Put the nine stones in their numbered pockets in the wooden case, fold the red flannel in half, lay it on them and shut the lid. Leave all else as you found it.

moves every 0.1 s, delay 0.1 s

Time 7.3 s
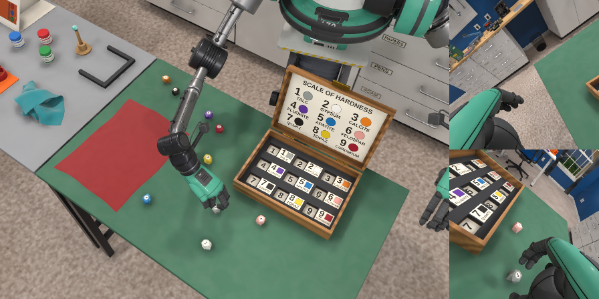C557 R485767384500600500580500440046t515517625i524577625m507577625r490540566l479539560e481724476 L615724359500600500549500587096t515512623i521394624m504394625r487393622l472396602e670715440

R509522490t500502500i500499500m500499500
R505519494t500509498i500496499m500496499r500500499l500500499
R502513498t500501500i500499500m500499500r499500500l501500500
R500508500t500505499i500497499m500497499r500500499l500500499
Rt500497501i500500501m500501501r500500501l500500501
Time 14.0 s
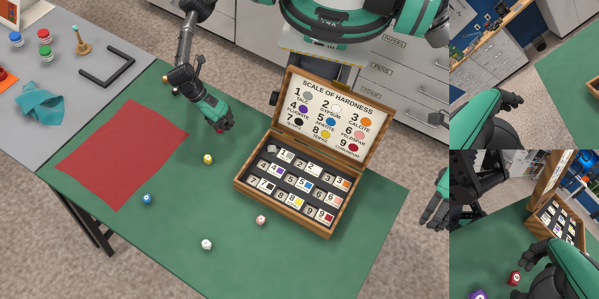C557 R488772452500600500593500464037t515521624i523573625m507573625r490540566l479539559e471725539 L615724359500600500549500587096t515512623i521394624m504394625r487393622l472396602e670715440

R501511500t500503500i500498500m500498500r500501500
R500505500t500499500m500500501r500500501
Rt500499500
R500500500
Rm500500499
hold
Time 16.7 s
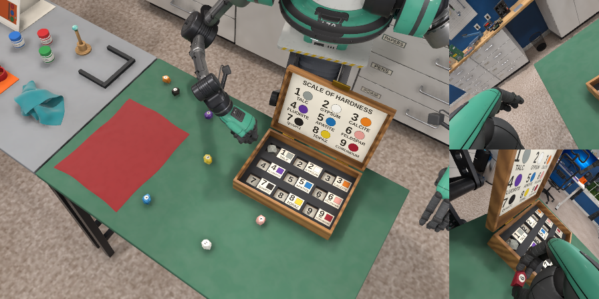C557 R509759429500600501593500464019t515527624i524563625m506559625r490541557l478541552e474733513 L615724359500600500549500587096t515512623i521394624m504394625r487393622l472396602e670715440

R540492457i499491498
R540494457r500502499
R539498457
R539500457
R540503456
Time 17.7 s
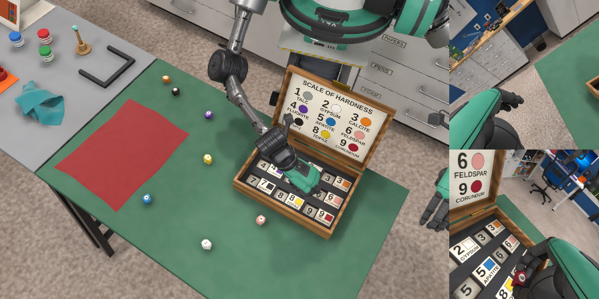C557 R548759385499600501593501464018t514528624i524563626m506559625r490543556l478542551e496725467 L615724359500600500549500587096t515512623i521394624m504394625r487393622l472396602e670715440

R512511486
hold
hold
hold
hold
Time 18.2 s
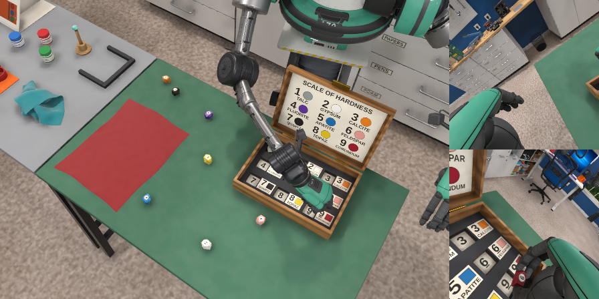C557 R554763378500600500593500464018t514528624i524563626m506559625r490543556l478542551e502722462 L615724359500600500549500587096t515512623i521394624m504394625r487393622l472396602e670715440

R500507499t503514496m500496498
R500514499
R500519499i498490496
R500518500
R500514500
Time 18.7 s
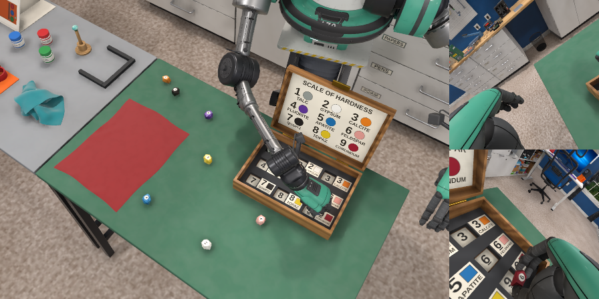C557 R554768378500600500593500464018t515528624i524563626m506559625r490543556l478542551e503722462 L615724359500600500549500587096t515512623i521394624m504394625r487393622l472396602e670715440

R500509500
hold
hold
hold
Rt501511497i498493498m500498499
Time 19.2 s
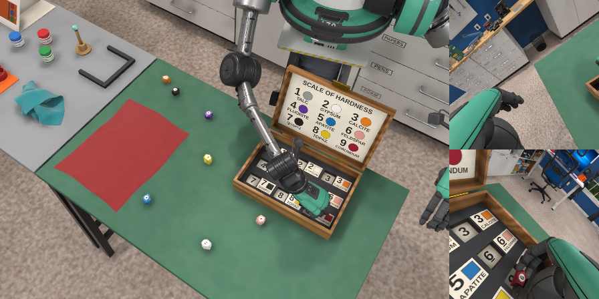C557 R554772378500600500593500464018t516528624i524563625m506559625r490543556l478542551e504723462 L615724359500600500549500587096t515512623i521394624m504394625r487393622l472396602e670715440

Rt500504499i499497499m500499500
Rt500499500i500501500m500501500
Rt500499500m500501500
Rt500498500i500502500m500502500
Rt500497500i500503500m500503500
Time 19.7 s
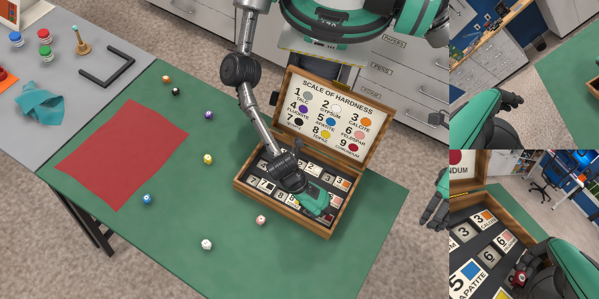C557 R554772378500600500593500464021t515526624i524564625m506561625r490543556l478542551e504723462 L615724359500600500549500587096t515512623i521394624m504394625r487393622l472396602e670715440

Rt500494500i500506500m500508500r500499501l500499501
Rt500487500i500513500m500514500r500497503l501498503
Rt500485500i500515500m500513500r500498506l500498505
Rt500487500i500513499
Rr500500503
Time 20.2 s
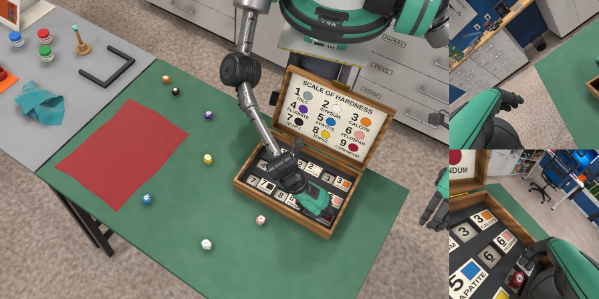C557 R554772378500600500593500464049t515513624i524578625m506576625r490540561l478539555e504723462 L615724359500600500549500587096t515512623i521394624m504394625r487393622l472396602e670715440

Ri500502500r500500502l501500502
Rt500503501i500501501r500500504l501500504
Rt500510500i500496501m500498500r500500503l501500502
Rt500516499i499493500m500495499r500501499l500501499
Rt501518498i499492500m500494499r500500497
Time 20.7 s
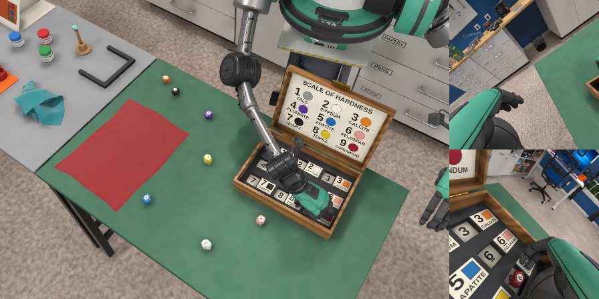C557 R554772378500600500593500464050t515514624i524581625m506576625r490540565l479539559e504723462 L615724359500600500549500587096t515512623i521394624m504394625r487393622l472396602e670715440

Rt501514498i499493499l501500497
R500499500t500504500i500495500m500499500r500500497l501500498
R499498500t499489502i501501501m500506502r500500502l500500502
R499493500i501504501r500499503
R499488500i500503500m500505501
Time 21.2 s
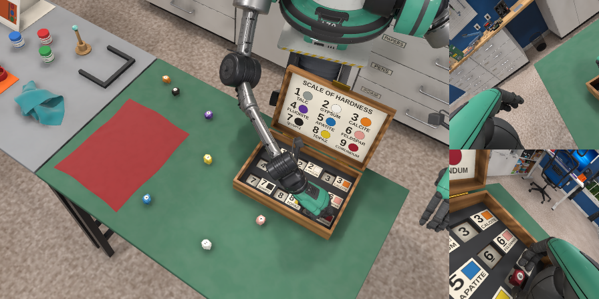C557 R554772378500600500593500464038t515522624i524576626m506575625r491540563l479540557e504723462 L615724359500600500549500587096t515512623i521394624m504394625r487393622l472396602e670715440

R496478501500502500500r499500502l500500501
R489472502500504500500l500499501
R474474501500506500500t500499500
R459484499500507500500
R450495494500508500500
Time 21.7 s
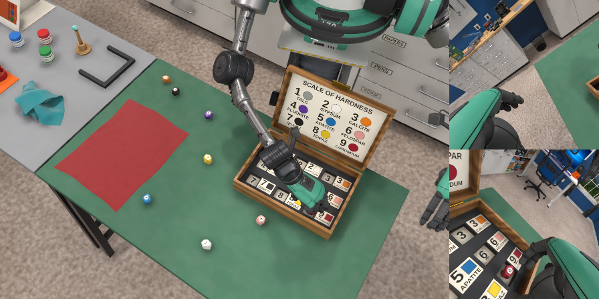C557 R547761378500600500591500458046t515517625i523577625m506578626r490540566l478539559e499722463 L615724359500600500549500587096t515512623i521394624m504394625r487393622l472396602e670715440

R449504490500508500500
R450511489501509500500
R453514490501510500500
R459514494500509500500
R467511497499507501500
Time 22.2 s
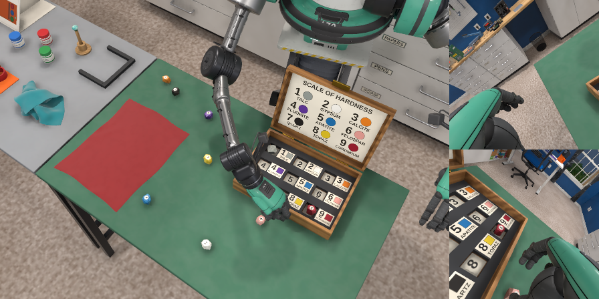C557 R522765373501600500583500444046t515516625i523577625m506578626r490540566l478539559e491721466 L615724359500600500549500587096t515512623i521394624m504394625r487393622l472396602e670715440

R482507500
R493502500
R500500500500500500500
hold
hold
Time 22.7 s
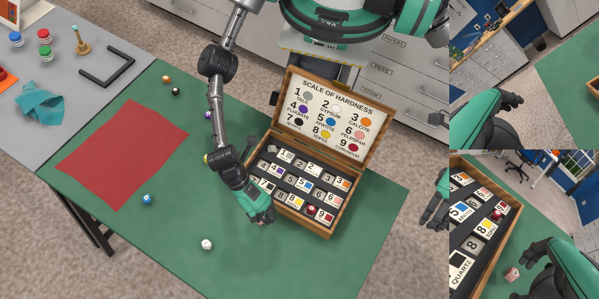C557 R516767373500600500581500441046t515516625i523577625m506578626r490540566l478539559e488721468 L615724359500600500549500587096t515512623i521394624m504394625r487393622l472396602e670715440

hold
R506509497t500503500i500497500m500497500
R511518494t500505500i500495500m500494500
R511522494
R506518496500500500500t500505499i500498500m500498499
R502513499t500501500i500499500m500499500
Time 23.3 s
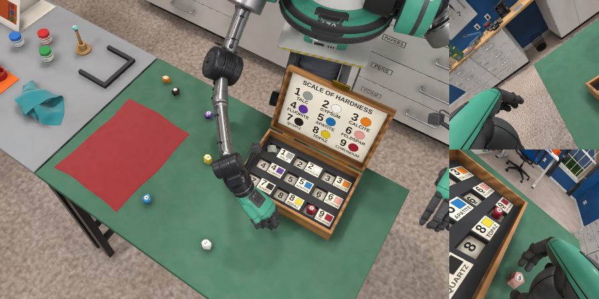C557 R519774371500600500581500441037t515521625i523573625m506572626r490540566l478539559e492722466 L615724359500600500549500587096t515512623i521394624m504394625r487393622l472396602e670715440

R501507500
R500503500
hold
hold
hold
Rt500506500i500495500m500494500
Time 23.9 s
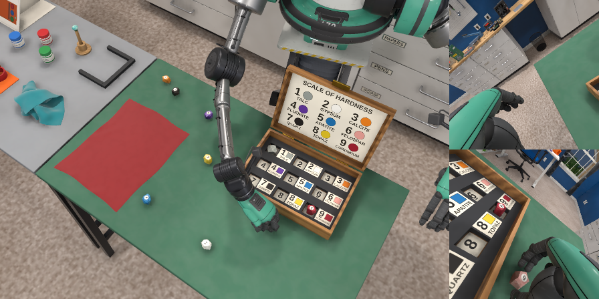C557 R519777371500600500581500441036t515521625i523572625m506572626r490540566l478539559e493722465 L615724359500600500549500587096t515512623i521394624m504394625r487393622l472396602e670715440

hold
Rt500505500i500495500m500494500
Rt500505500i500495500m500494500
Rt500505500i500495500m500494500
Rt500505500i500495500m500494500
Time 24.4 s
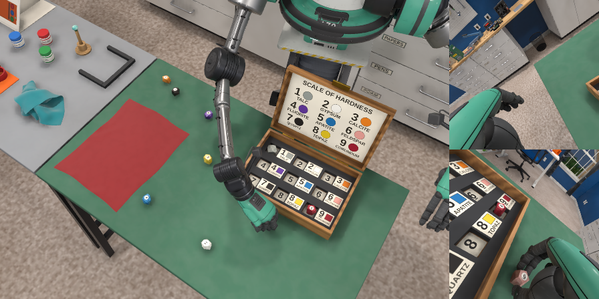C557 R519777371500600500581500441020t515528625i523565625m506563626r490540566l478539559e493722465 L615724359500600500549500587096t515512623i521394624m504394625r487393622l472396602e670715440

Rt500502499i500499500m500498499
Rt500508498i500498499m500496498r500500499
Rt501514496i499495498m500494497r500500497l501500497
Rt501516495i499494498m500492496
R500495501i499494498r500500497
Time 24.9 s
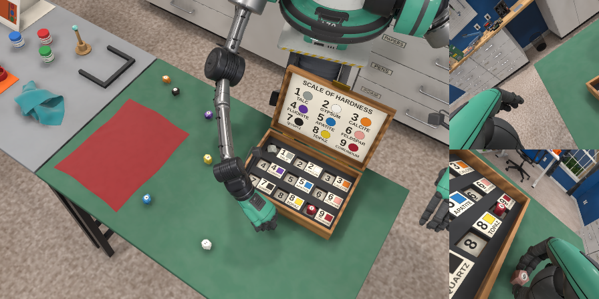C557 R519777371500600500581500441017t515530625i523563625m506562626r490540564l479539558e493722465 L615724359500600500549500587096t515512623i521394624m504394625r487393622l472396602e670715440

R500486502500498500500i499493498r500500497l501501497
R502474504500495500500t501515496
R505465508500492500500r500500497l500501498
R514463514500489500500r500501497l500500498
R524467520500487500500
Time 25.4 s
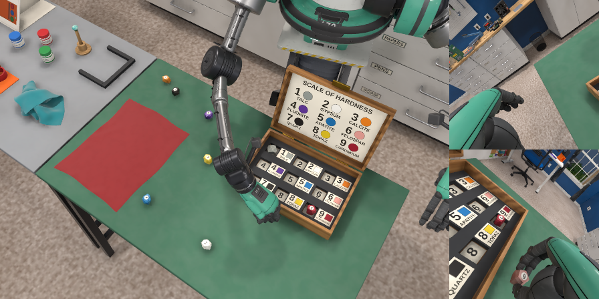C557 R521766373500600500585500447017t515530624i524563625m507562625r490540560l479540554e491721466 L615724359500600500549500587096t515512623i521394624m504394625r487393622l472396602e670715440

R535475524501486500500m499492497r500501498l500501498
R542486526501486500500
R547495524501487500500
R549501522501487500500r500501499l500501499
R550505519501487500500
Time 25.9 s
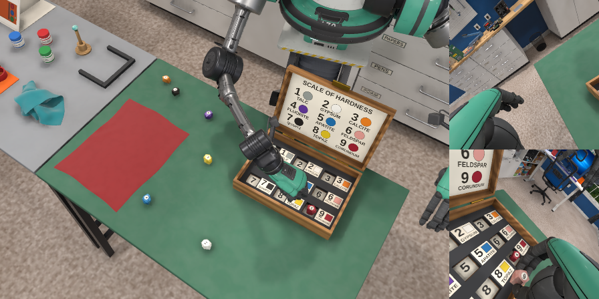C557 R540757385499600500595500468017t515530624i524563625m506562626r490541557l478541552e492723467 L615724359500600500549500587096t515512623i521394624m504394625r487393622l472396602e670715440

R550508517500487499500
R544511513500489499500r500502499
R534514509500491500500
R521513504500494500500
R509507502
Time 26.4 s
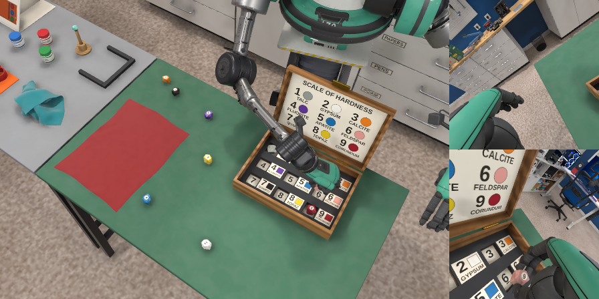C557 R561763391499600500599501487017t515530624i524563625m506562626r490543556l478542551e501725465 L615724359500600500549500587096t515512623i521394624m504394625r487393622l472396602e670715440

R502501500500499499500
hold
hold
R500506500
R499513500
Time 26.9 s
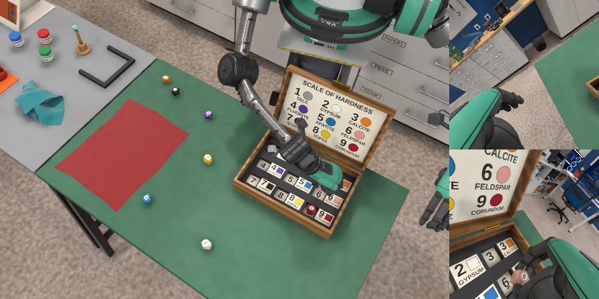C557 R562764391500600500599500489017t515530624i524563625m506562626r490543556l478542551e503725465 L615724359500600500549500587096t515512623i521394624m504394625r487393622l472396602e670715440

R499518500
R499517500
R500513500
R500508500
R500504500
